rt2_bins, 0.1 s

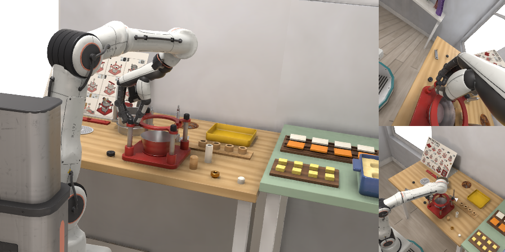R 501 -62 143, 0 3 -100, 26 96 3, 11, tips 22 48 176, 34 83 178, 9 78 177, -14 61 80, -31 59 72. Base. Camera -944 -441 596, 95 13 -30, 16 -98 8

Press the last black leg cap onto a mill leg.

0 128 128 128 128 128 128 229 128 127 128 128 129 128 128 129 128 128 128 128 128 128 128 128 128 128
